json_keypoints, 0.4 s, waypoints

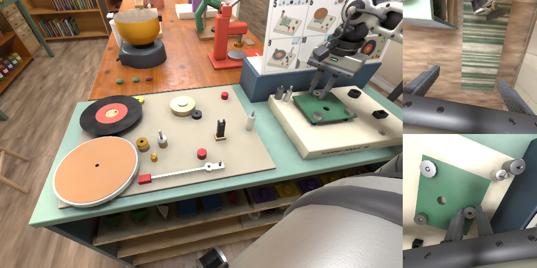R 309 -567 78, 0 0 -100, 98 19 0, 22. L 290 350 210, 0 0 -100, -87 50 0, 110. Base. Head -32 48. Camera 107 -42 393, 57 -35 -74, -53 -85 0
{"right": {"points": [308.6, -567.5, 197.7, 288.0, -571.4, 77.7, 329.3, -563.6, 77.8]}, "left": {"points": [290.2, 350.4, 329.8, 234.1, 383.0, 209.7, 346.6, 317.9, 209.8]}, "base": [0.0, 0.0, 0.000], "head": [-0.558, 0.836]}

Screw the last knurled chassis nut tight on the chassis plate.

{"right": {"points": [308.6, -567.5, 197.7, 296.5, -558.2, 77.7, 320.8, -576.7, 77.7]}, "left": {"points": [290.3, 350.2, 330.4, 234.2, 382.9, 210.3, 346.8, 317.8, 210.4]}, "head": [-0.555, 0.836]}
